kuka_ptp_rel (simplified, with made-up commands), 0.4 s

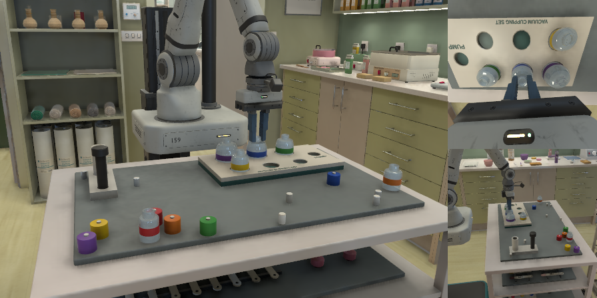R joints -17 16 131 0 32 12, 420 111 86, -1 0 -100, 9 -100 0, 19. Torso joints 520. Base. Camera 1320 -330 351, -89 35 -29, 36 93 1

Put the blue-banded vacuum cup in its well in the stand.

PTP_REL {A1 0.00, A2 -0.01, A3 0.06, A4 -0.02, A5 -0.06, A6 0.03}
GRIP(33.8)
